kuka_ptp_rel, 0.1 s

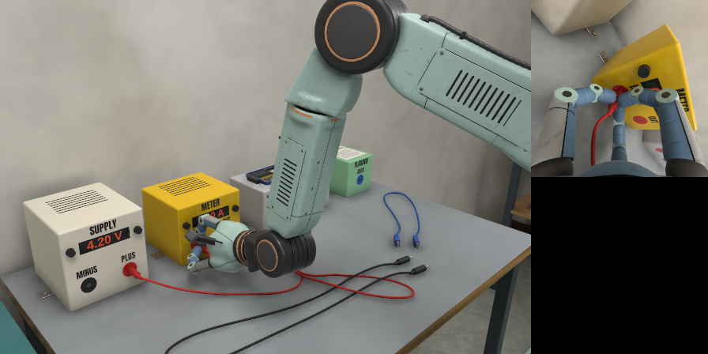R joints -20 52 111 22 -61 54, 620 157 42, 94 0 -34, 17 -87 46, 7, tips 0 -14 132, 6 3 128, -12 6 132. Torso joints 276. Base. Camera -104 636 514, 69 -62 -36, -67 -74 0

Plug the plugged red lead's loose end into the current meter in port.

PTP_REL {A1 -0.12, A2 -0.09, A3 0.56, A4 0.04, A5 -0.46, A6 0.16}
GRIP(8.7)
SET_thumb({thumb_x 0.0, thumb_y -2.6, thumb_z 0.6})
SET_index({index_x 1.9, index_y 1.4, index_z 0.5})
SET_middle({middle_x -3.5, middle_y 2.5, middle_z 1.1})
